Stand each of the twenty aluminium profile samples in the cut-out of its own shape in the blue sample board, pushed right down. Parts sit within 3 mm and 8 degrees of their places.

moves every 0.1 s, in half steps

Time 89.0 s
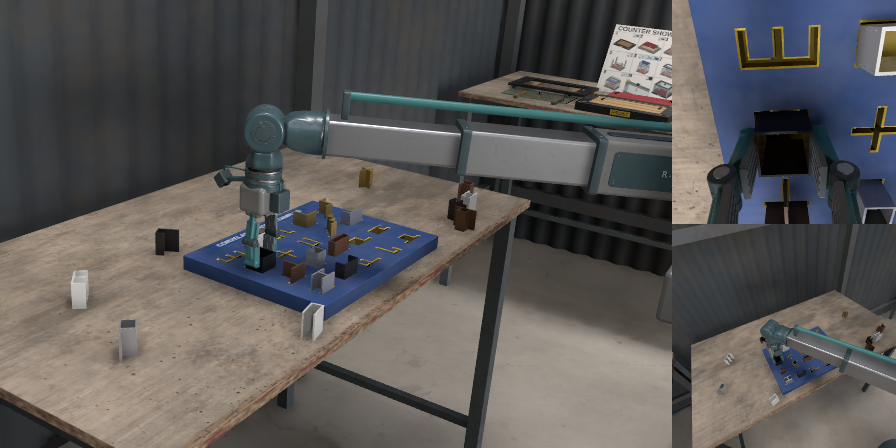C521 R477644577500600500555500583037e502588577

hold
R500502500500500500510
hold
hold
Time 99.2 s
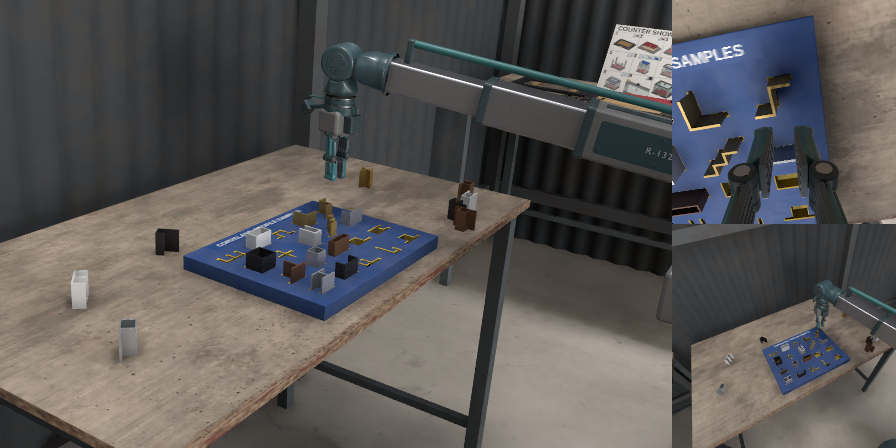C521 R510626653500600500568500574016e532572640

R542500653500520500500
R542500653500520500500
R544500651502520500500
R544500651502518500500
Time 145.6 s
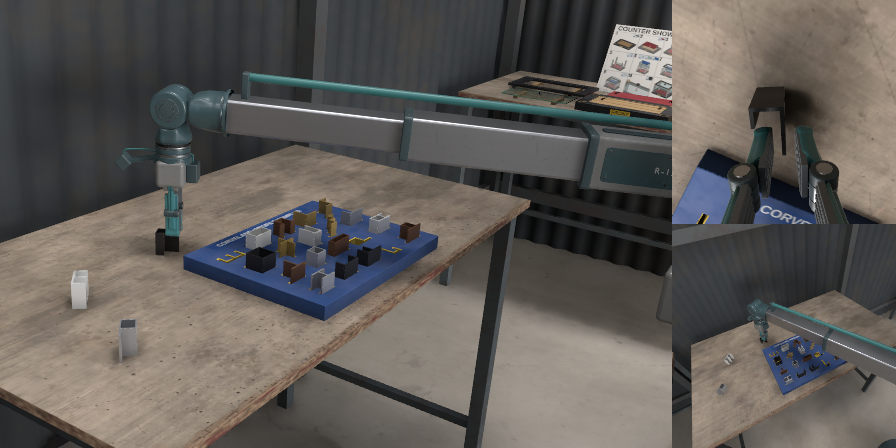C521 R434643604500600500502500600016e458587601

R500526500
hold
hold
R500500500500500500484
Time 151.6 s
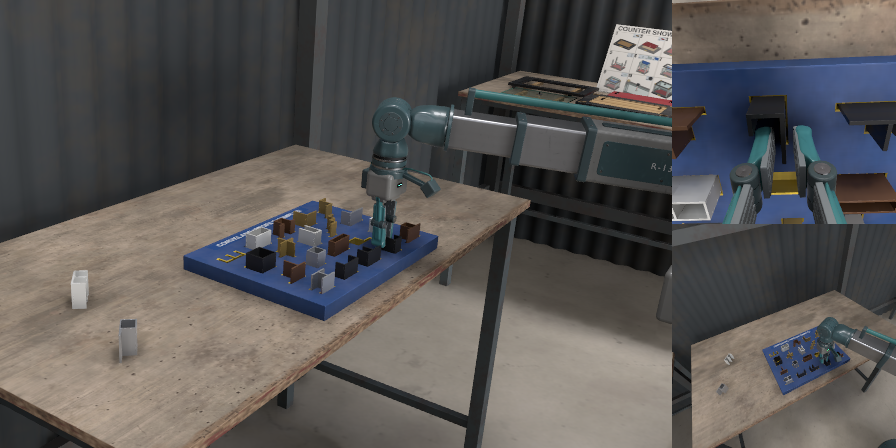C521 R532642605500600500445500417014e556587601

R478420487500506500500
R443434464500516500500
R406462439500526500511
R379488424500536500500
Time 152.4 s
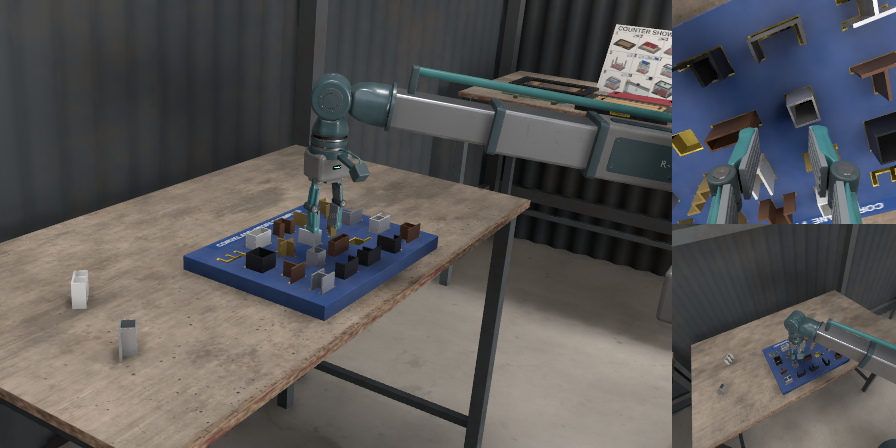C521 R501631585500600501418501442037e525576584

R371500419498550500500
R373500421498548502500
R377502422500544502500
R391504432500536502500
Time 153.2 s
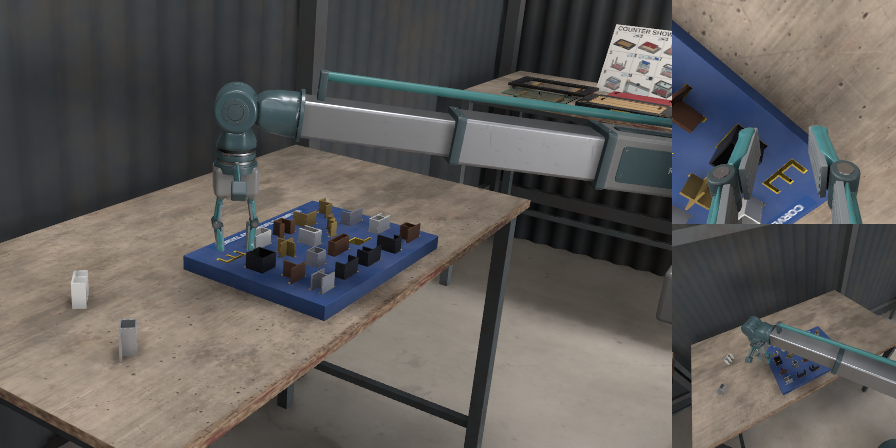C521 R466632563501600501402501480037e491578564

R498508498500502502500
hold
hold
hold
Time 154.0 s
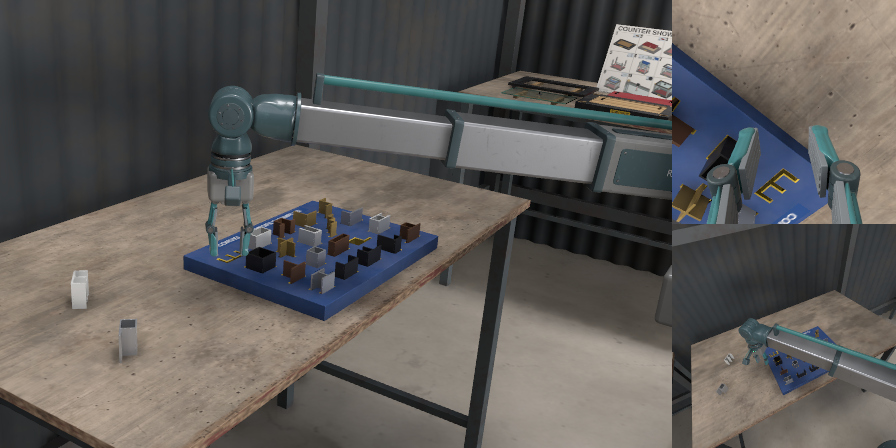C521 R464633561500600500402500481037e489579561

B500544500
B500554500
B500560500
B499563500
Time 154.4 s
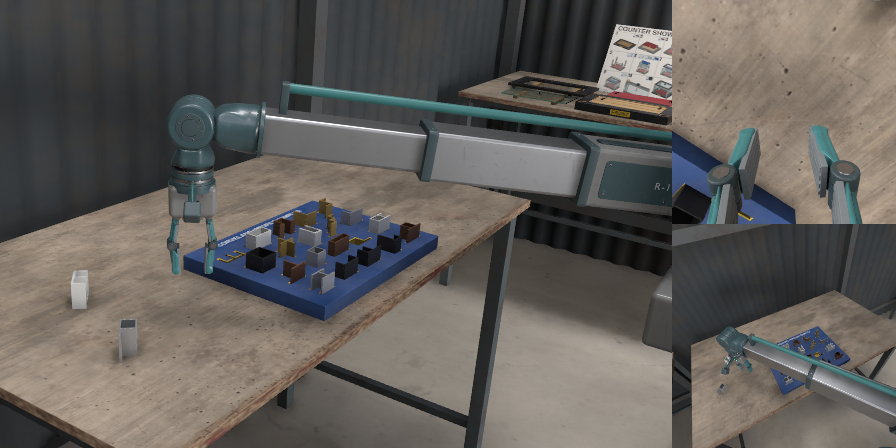C521 R452634542500600500402500481037e477579543

B499562500
B500559500
B500553500
B500544500
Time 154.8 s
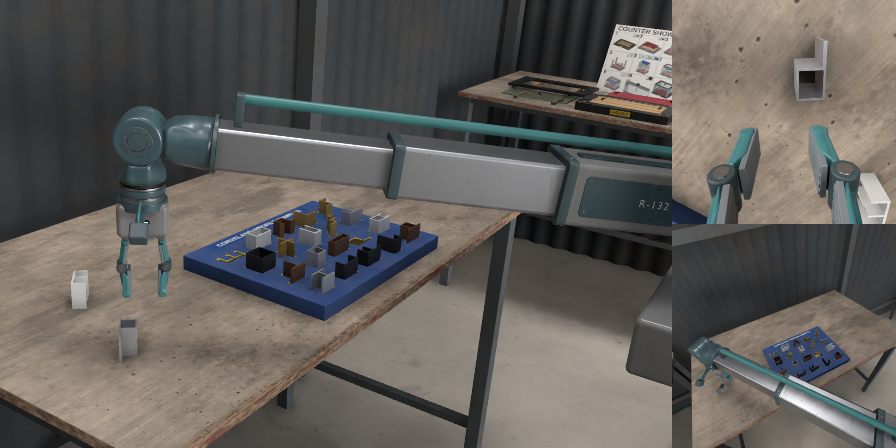C521 R437634517500600501402500481037e463579521

R502498502 B500532500
B500519500
hold
hold
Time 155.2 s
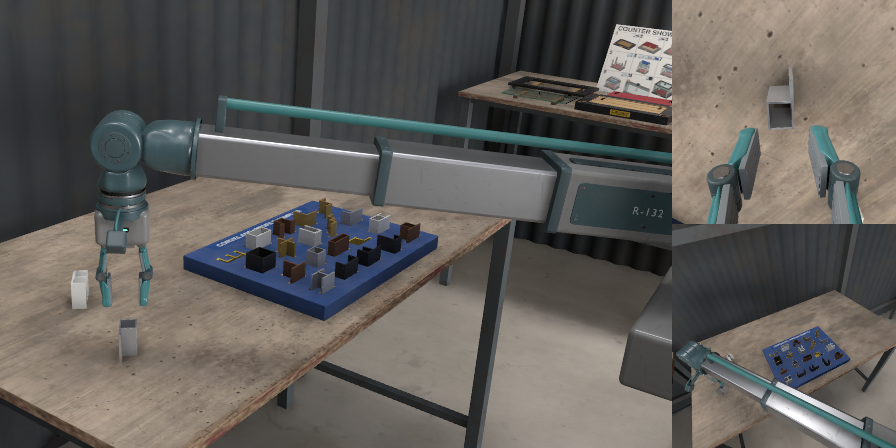C521 R433634512500600501402500481037e458579513

R504508496 B500500500
R506524490
R505546486
R506560492
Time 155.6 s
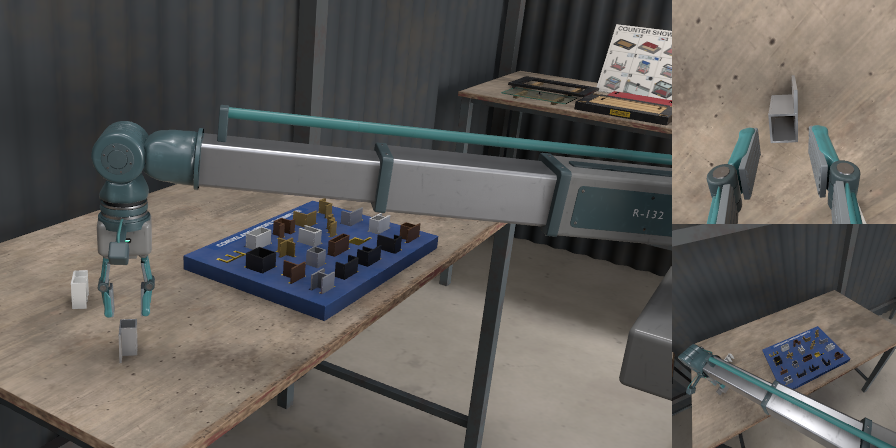C521 R434637510500600500402500481037e459582512

R504556496
R500544496
R500522498
R500510500
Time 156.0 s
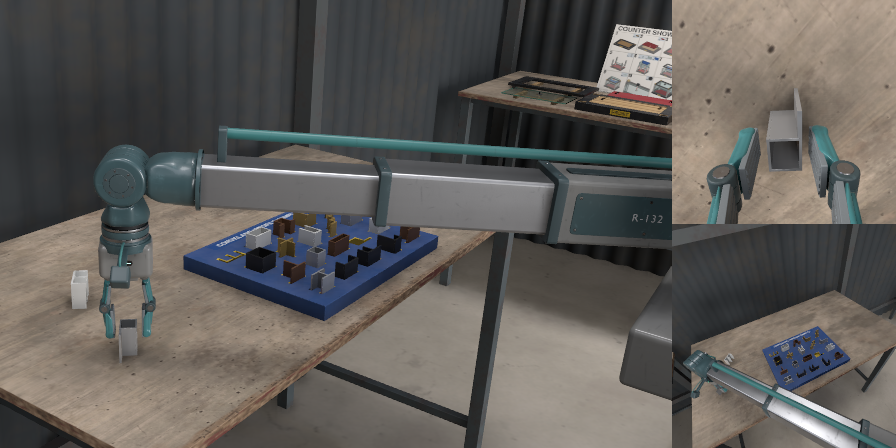C521 R434646510500600500402500481037e459589511

hold
R500502500498500500463
hold
hold
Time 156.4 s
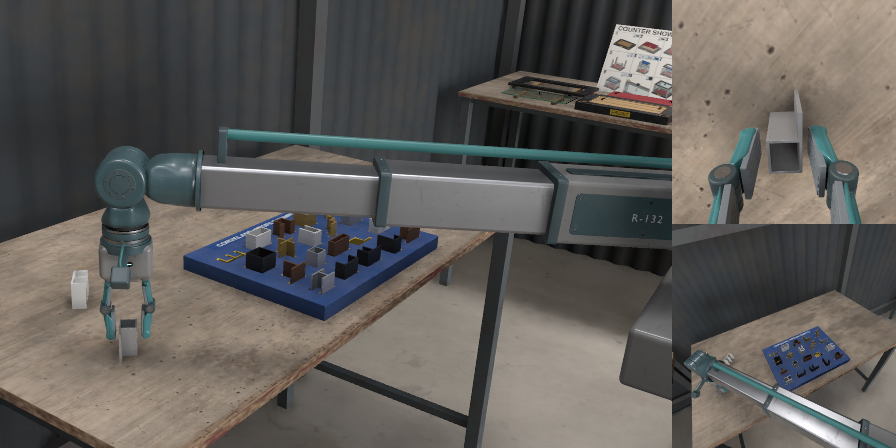C521 R434646510500600500402500481032e459590512

hold
hold
hold
hold
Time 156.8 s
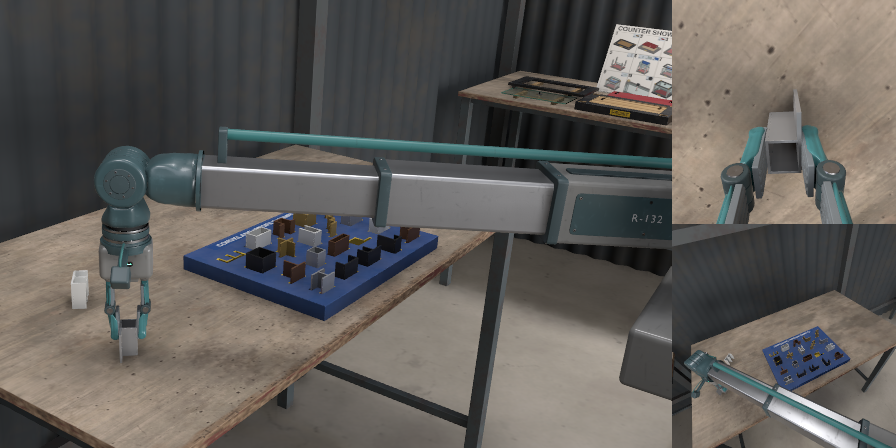C521 R434646510500600500402500481023e459590512

hold
R500484502502502500500
R504464506502506500500
R517432521500516500500
R536412541500528500500
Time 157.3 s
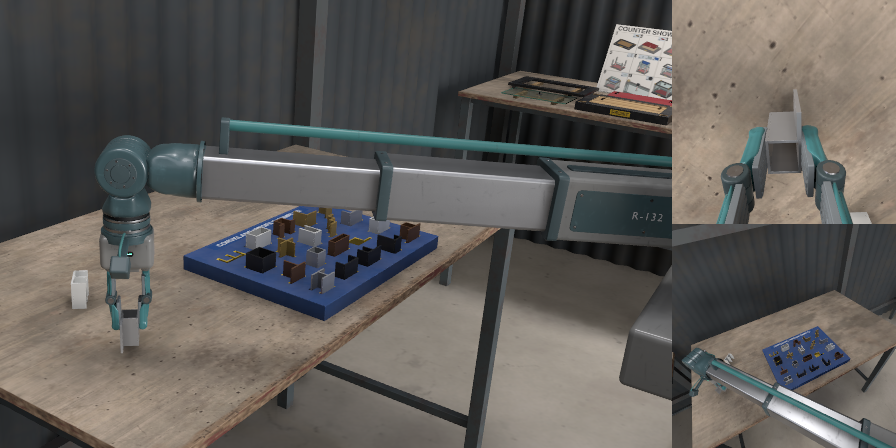C521 R435641511500600500401500484023e460585512

R559412568500546500500
R577430587500562500500
R588454601500578500500
R590474607500588500500
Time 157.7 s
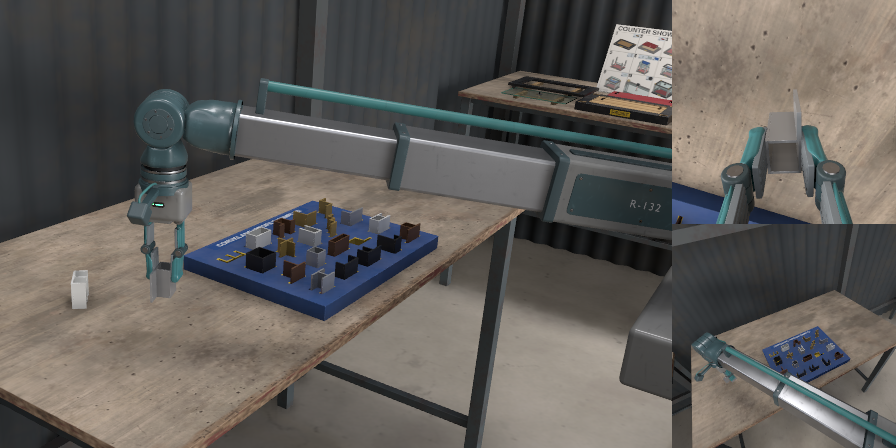C521 R447627525500600500402500519023e472573525

R588486603500594500500
R584496597500598500500
R577500593500602500500
R575500589500606500500
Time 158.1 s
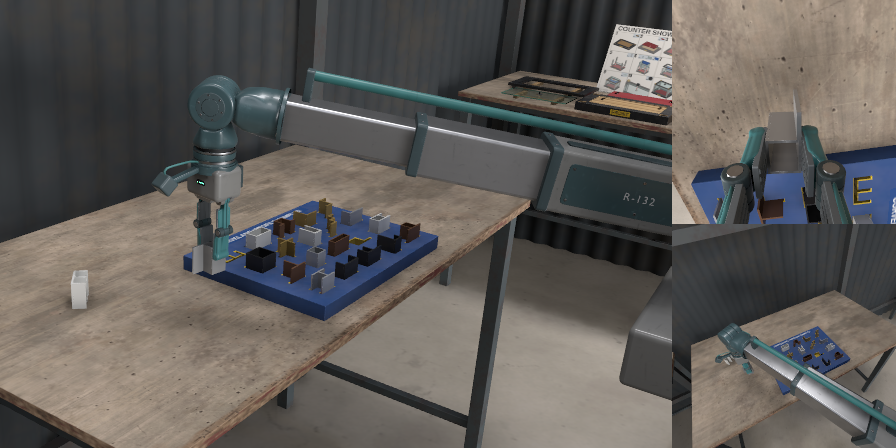C521 R462626543499600500429499571023e487572541

R571500585500608500500
R569498582500608500500
R567498580500608500500
R567498578500608500500
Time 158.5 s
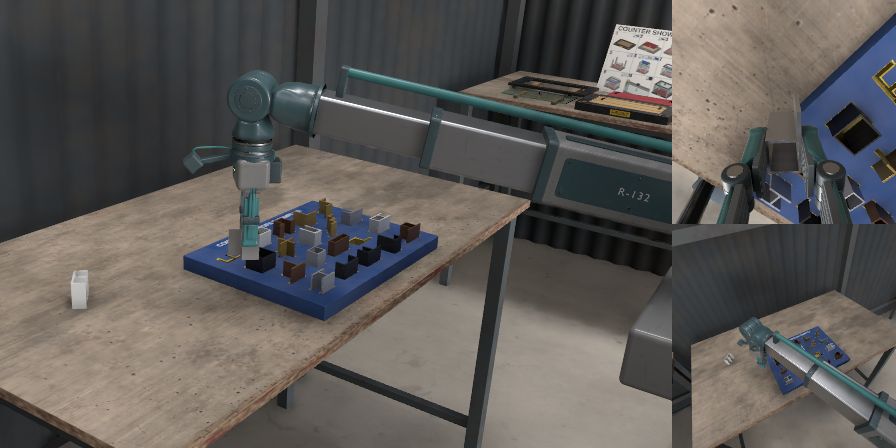C521 R474626558499600500487500599023e499572553

R565500576500610500500
R565500576500610498500
R565500576500610498500
R565500578502610500500
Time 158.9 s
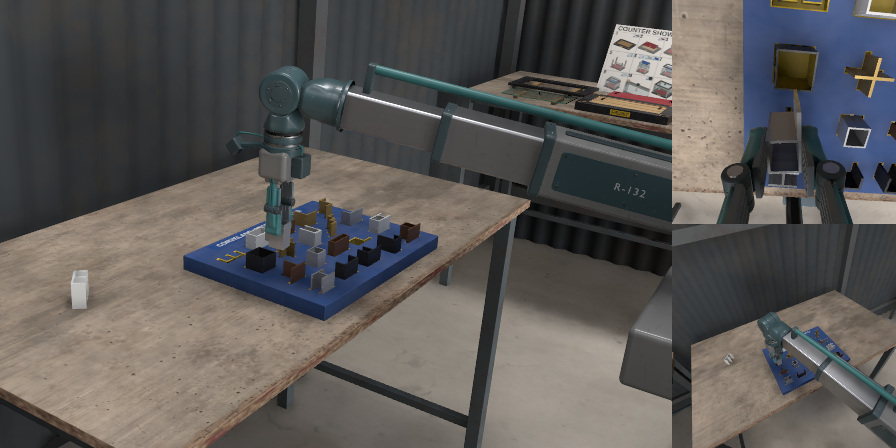C521 R486626571500600500552500585023e510572565

R567500580502610500500
R569498580502610500500
R571498583500608500500
R575500587500606500500
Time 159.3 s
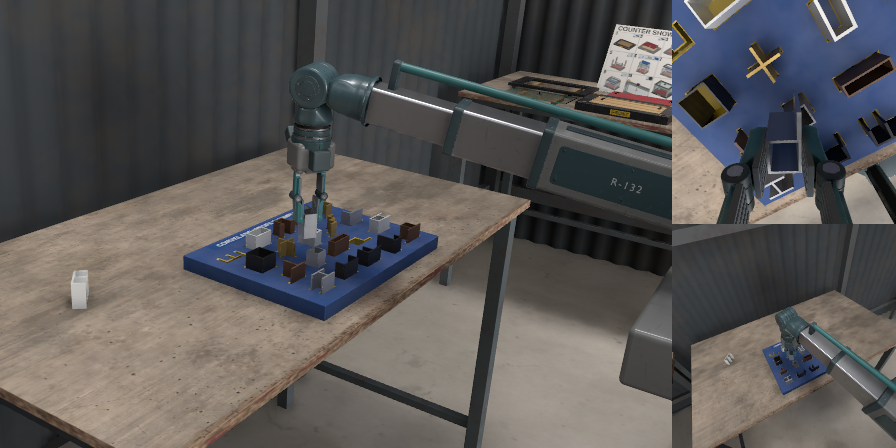C521 R498625586500600501594500535023e521572576

R579500591500604500500
R582500595500600500500
R584500599502596500500
R584508599502590500500
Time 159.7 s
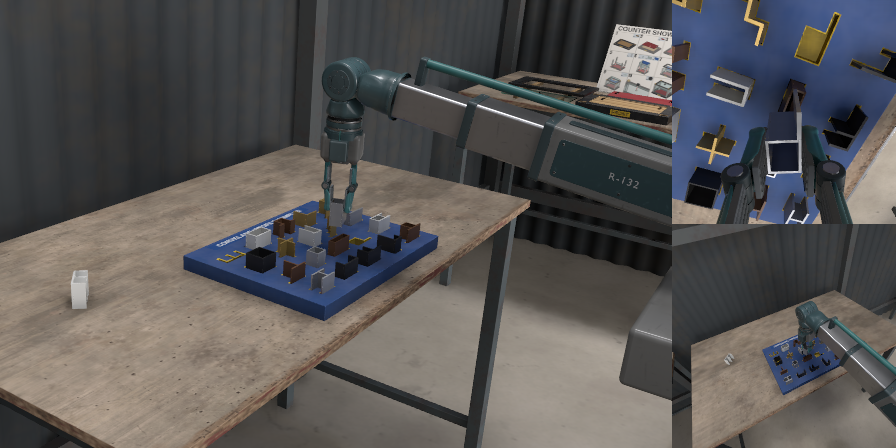C521 R512625602500600501596500474023e534572591

R565532578502566500500
R542558549500540500500
R519562523
R506548508500506500500
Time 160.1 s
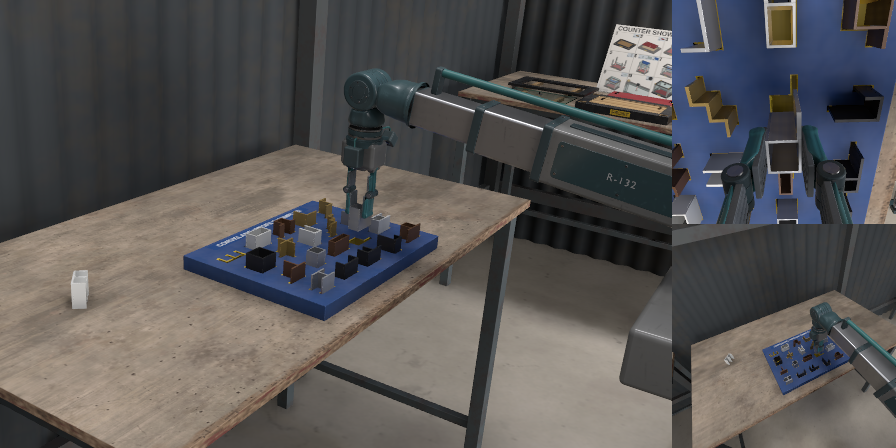C521 R521633613500600501584500445023e542579599

R502526502
hold
hold
hold
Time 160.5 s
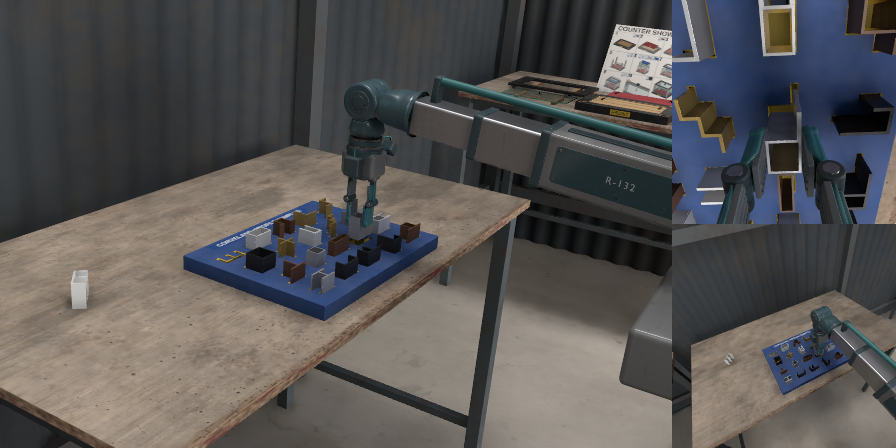C521 R521637613500600501583500445023e542582600

R500508500
R500516500
R500526500
R500530500
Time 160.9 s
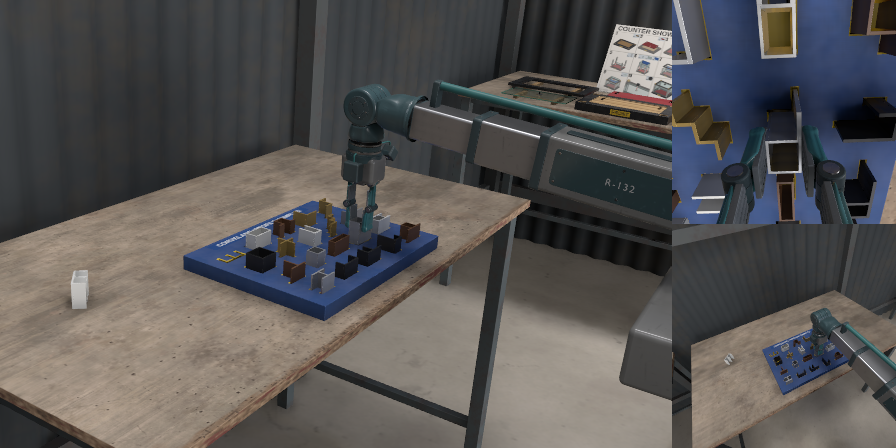C521 R521640613500600501583500445023e542584600

R500528500
R500524502
R500516500
hold
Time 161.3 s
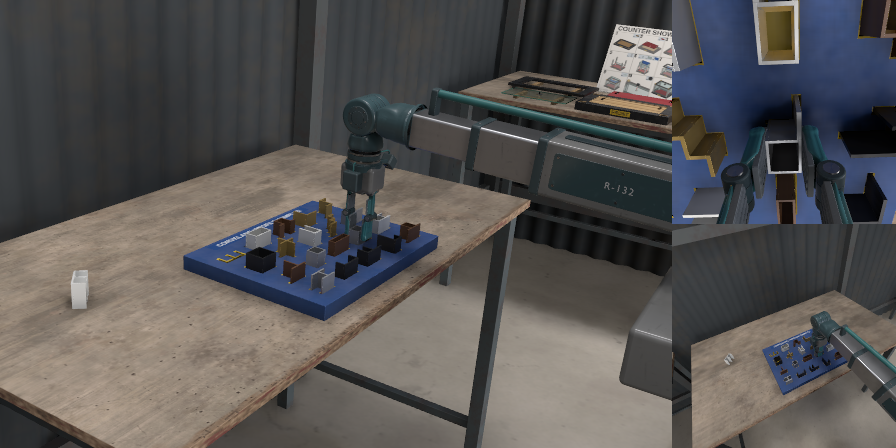C521 R521643613500600501583500445023e542588600

R500502500
hold
hold
R500502500500500498510
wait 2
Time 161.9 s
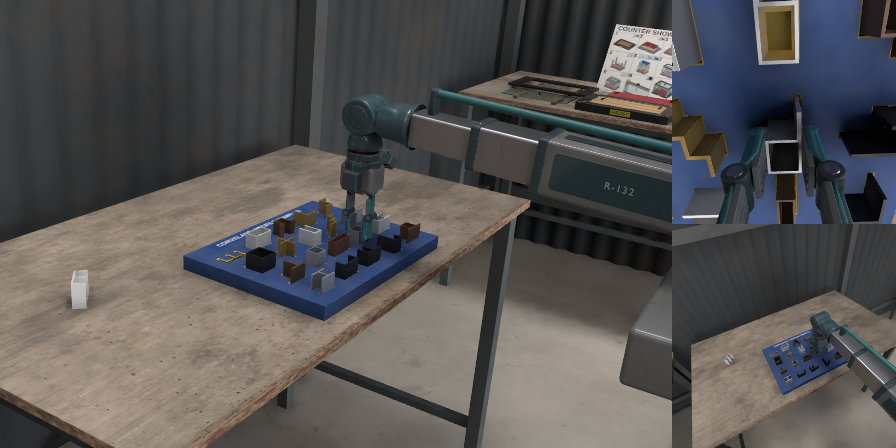C521 R521644613501600501583500445026e542588600

hold
hold
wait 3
R500482500
R498458500502500500500
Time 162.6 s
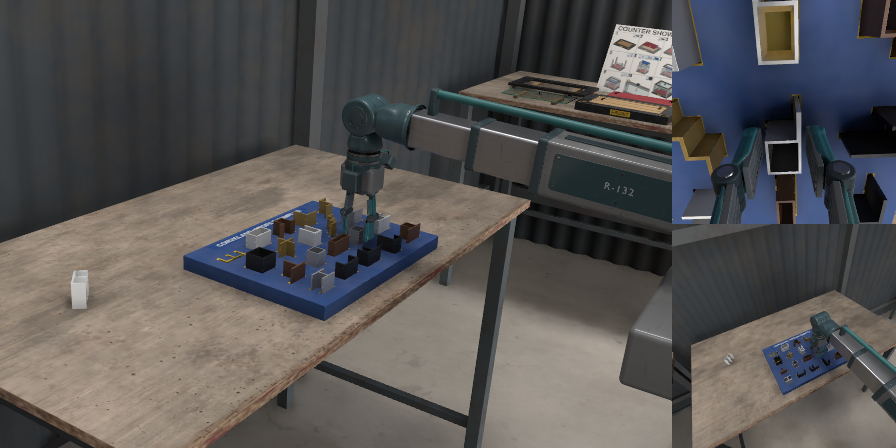C521 R521644613501600501583500445033e542588600

R492420496
R480398487500498500500
R439414462500492500500
R394450438500484500503
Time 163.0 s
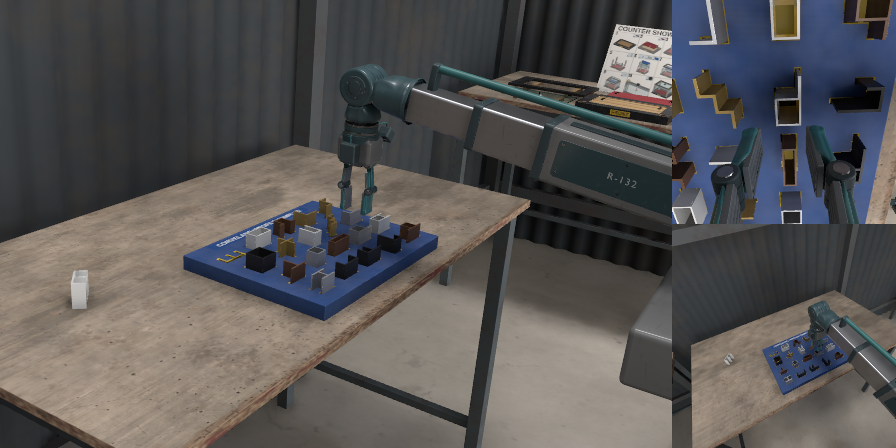C521 R517628611501600501584500446033e538575598

R361482419500478500500
R353496413500474500500
R353500411498470500500
R353502411498468500500
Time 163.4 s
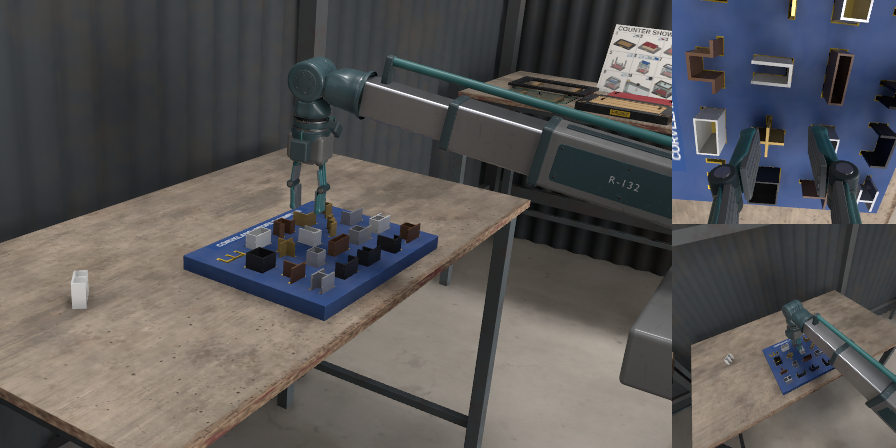C521 R493626596501600502591500459036e515572586

R351502413498468500500
R353502413498468500500
R355500413498466502500
R353500411500464502500
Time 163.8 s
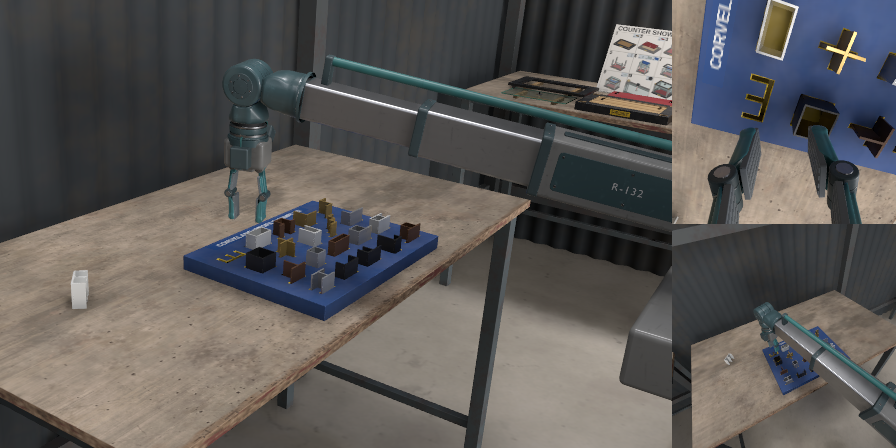C521 R466626581501600501598499478036e490572574

R353502411500466502500
R353502411500466500500
R353502413498468500500
R353500413498470500500
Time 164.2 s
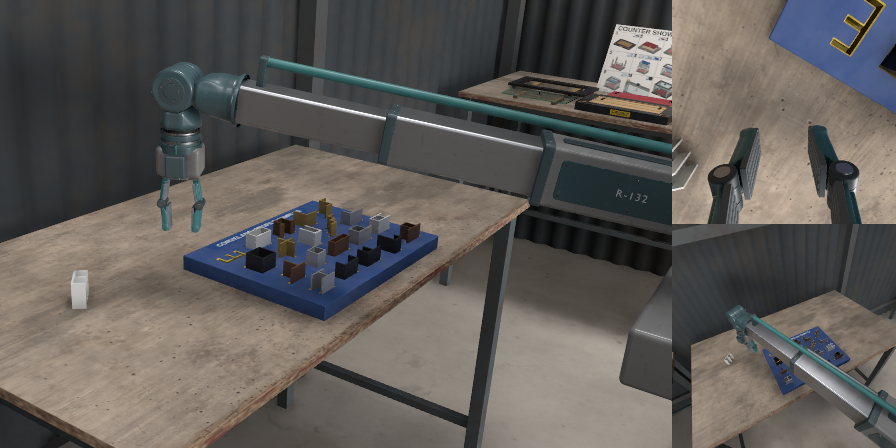C521 R440626565501600501600499499036e464572560

R355502413498472502500
R359508415498474502500
R373520425500480500500
R394530438500484500500
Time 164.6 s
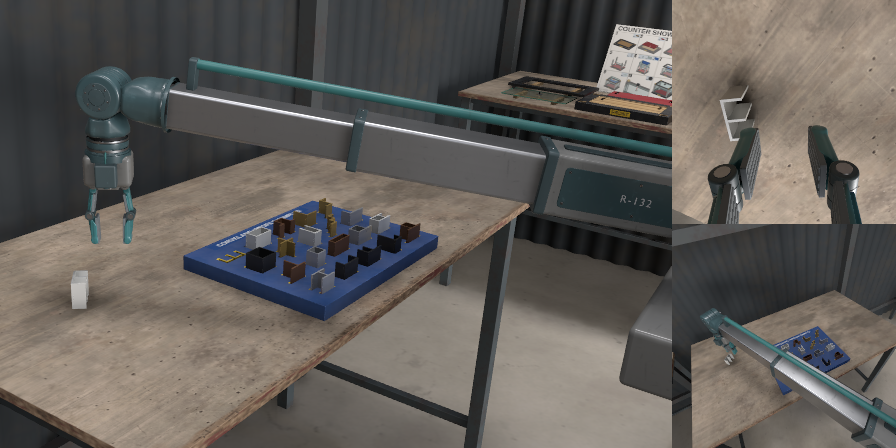C521 R418627552501600500599499514036e440573547

R430536459
R463536477
R488524490
hold
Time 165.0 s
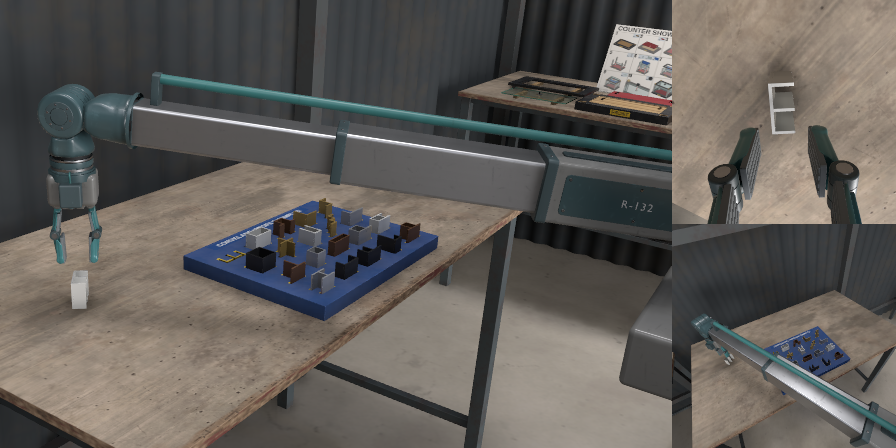C521 R406634544501600501598499519036e431578542

hold
hold
R498510508
R497522516498498502500
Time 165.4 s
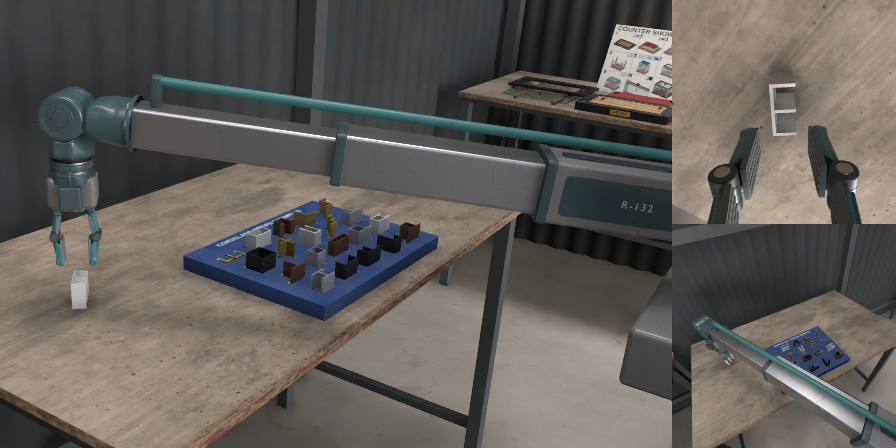C521 R406635545500600501598499519036e431579542

R497544518
R499560514
R500558506
R500542504
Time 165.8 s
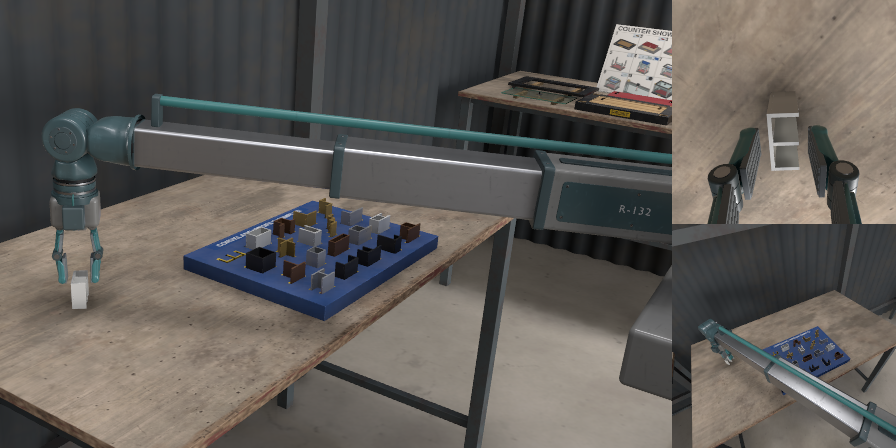C521 R406644547500600500598500520036e431587545

R500522502
R500512502
R500504500
R500502500500500500464
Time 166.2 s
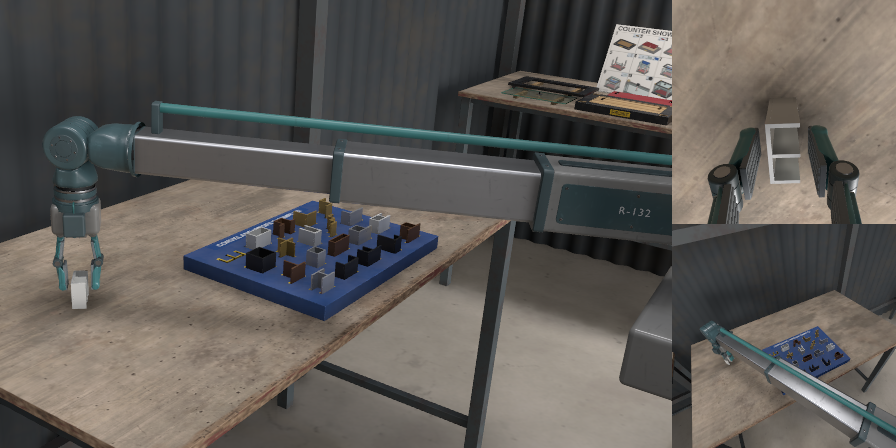C521 R406646547500600500598500520036e431590545

hold
hold
hold
hold
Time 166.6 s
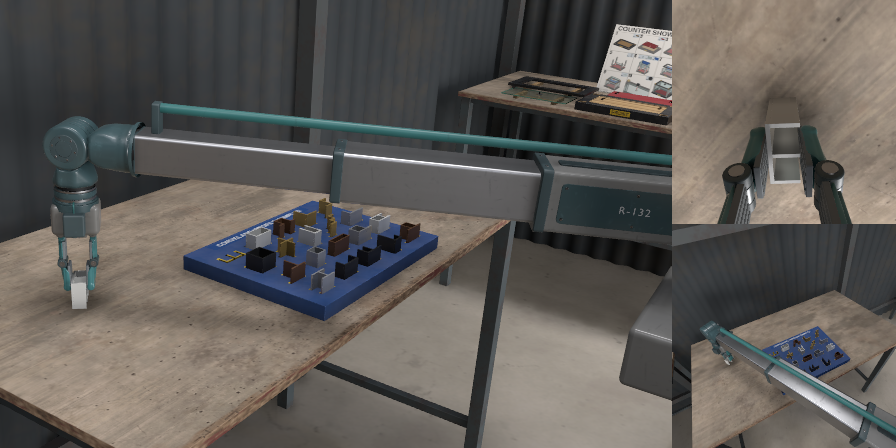C521 R406646547500600500598500520022e431590545

hold
hold
hold
R502484502500498500500
R508468508500492498500
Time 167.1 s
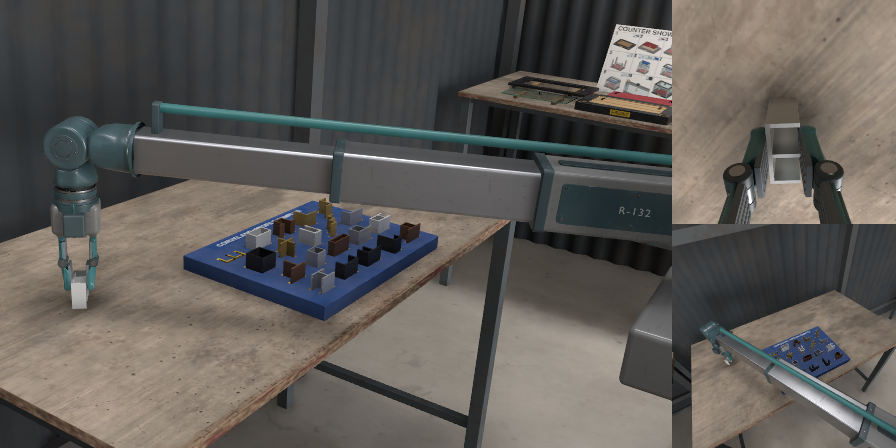C521 R406646547500600500598500520021e431589545

R533448523500476498500
R562438542500458500500
R588444559500436500500
R602458566500418500500
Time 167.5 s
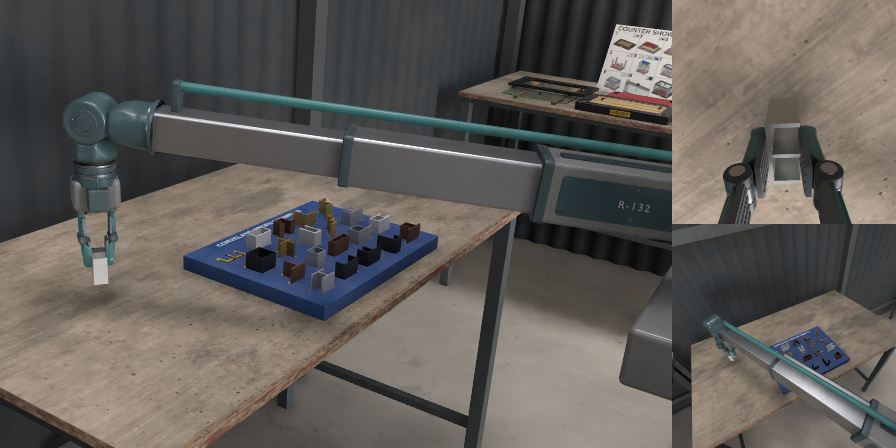C521 R415636554500600500591500541021e439581551

R605478568500406498500
R601488568500400500500
R588494559500396500500
R574496549500390500500
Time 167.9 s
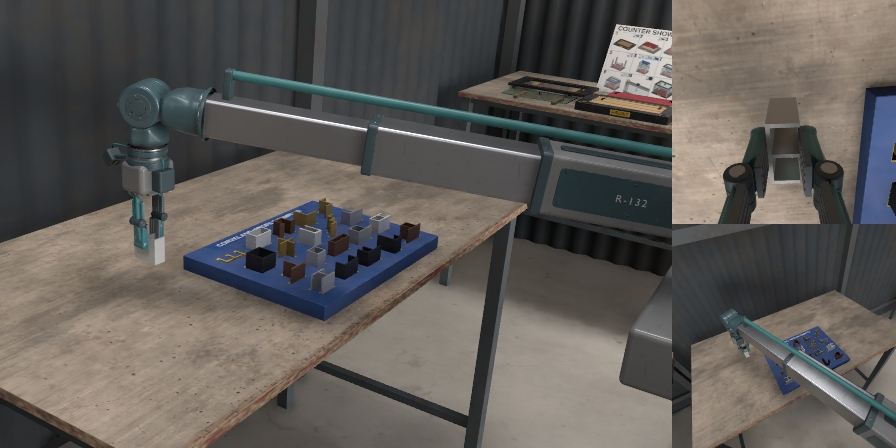C521 R430633564500600500559500581021e457578561

R561498538502388498500
R553500536502386498500
R553500536500386500500
R555500538500386500500
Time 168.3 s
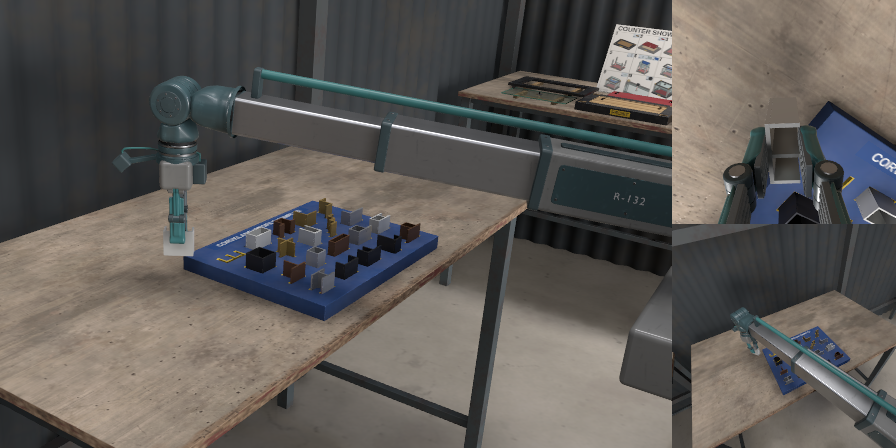C521 R443633572500600500486500599021e467578567

R566500544500390500500
R576502549500396498500
R580508551500412498500
R576516549500432500500
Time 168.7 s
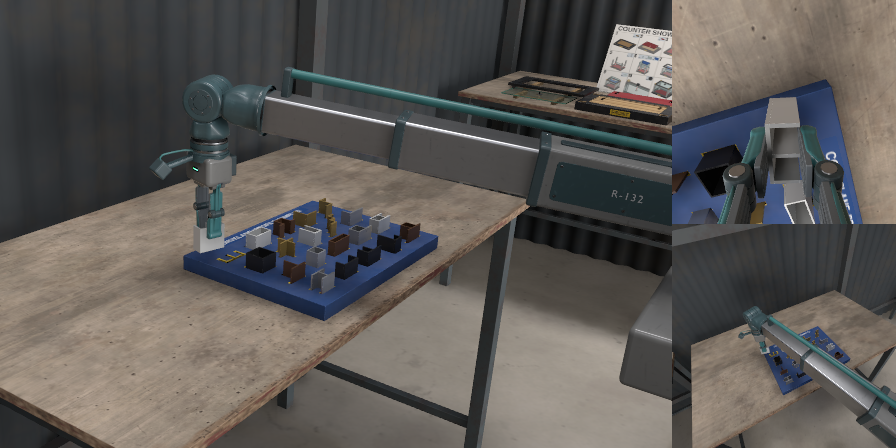C521 R453633579500600500435500576021e479579574

R555524536500456500500
R533524523500476500500
R514518509
R504508504502496500500
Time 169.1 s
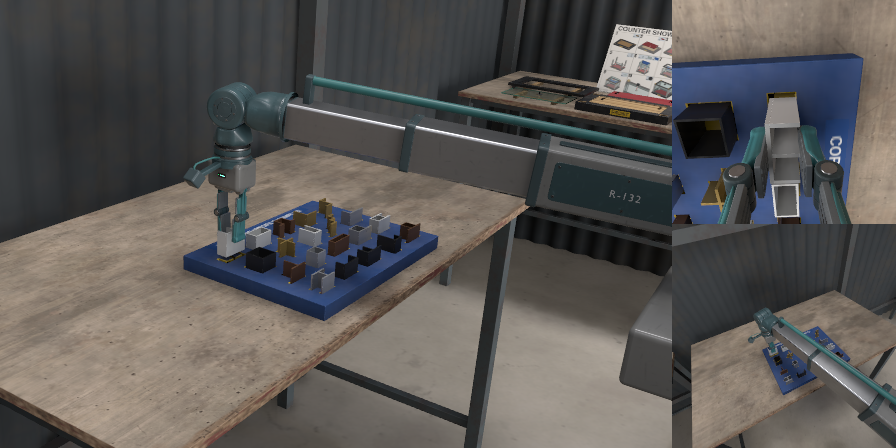C521 R463637586500600500417500556021e486582578

hold
hold
hold
R500506498498500500500
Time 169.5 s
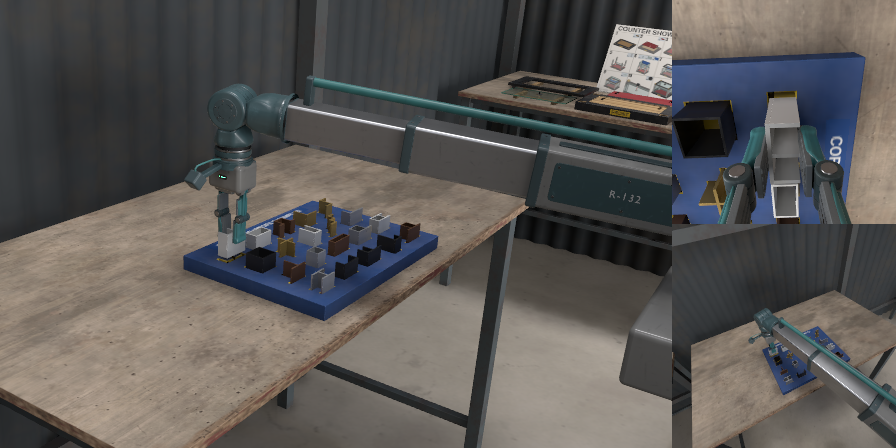C521 R463637586500600501417500555021e486582578

R500514498
R500524498
R500528500
R500528500
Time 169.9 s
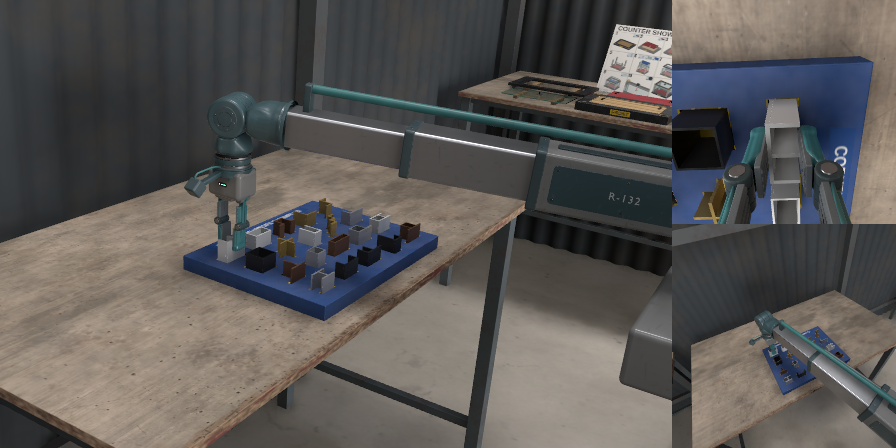C521 R463642586500600500417500555021e486585578

R500524500
R500516500
hold
hold
R500504500500498500510
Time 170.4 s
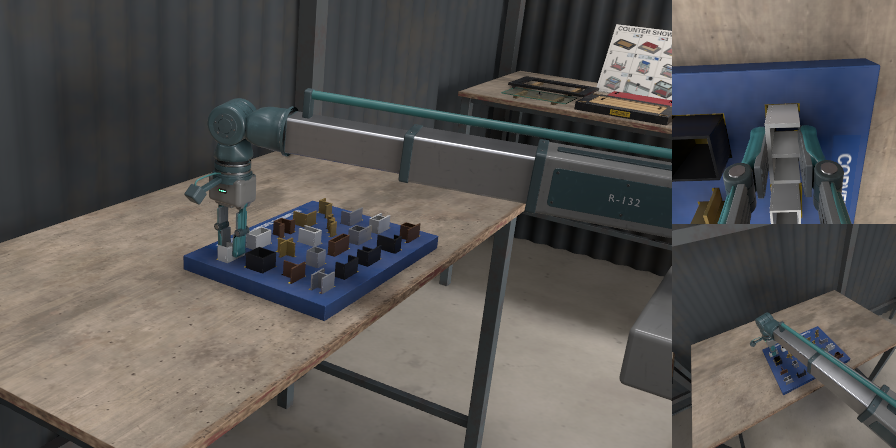C521 R463644586500600500417500555021e486588578

hold
hold
hold
hold
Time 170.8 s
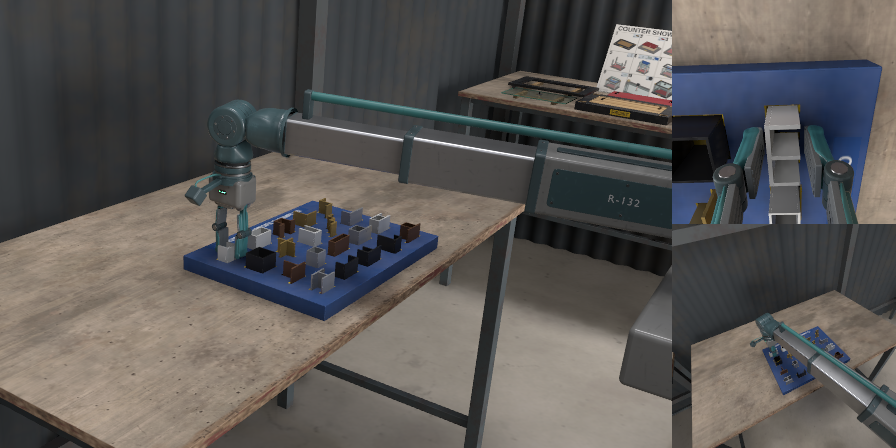C521 R463644586500600500416500555031e487588578

hold
R500486500
R500468500
R500440500
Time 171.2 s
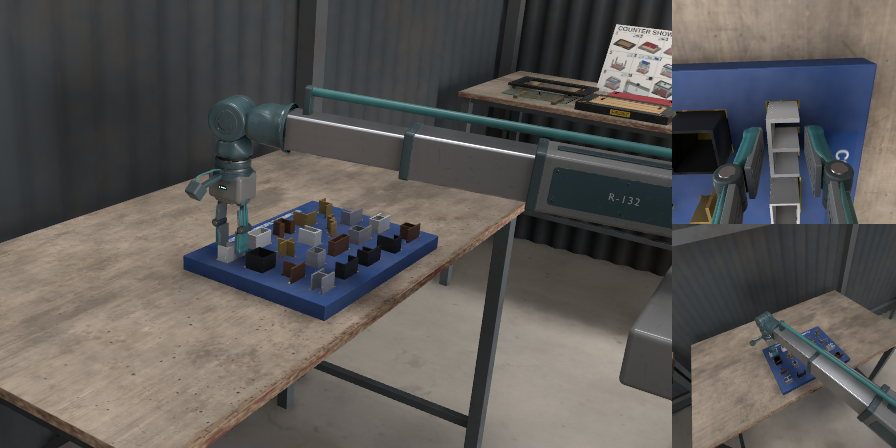C521 R463641586500600500416500555031e487586578

R500418500
R500404500
R500398500
R500402500
